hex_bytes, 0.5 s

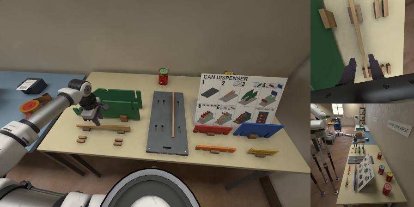R -293 562 386, 1 100 0, -5 0 -100, 30. Base. Head -5 48. Camera 655, 0 74 67, 100 0 0

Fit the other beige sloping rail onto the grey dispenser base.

7FF8018AF80D7F2841B9A800800800800800
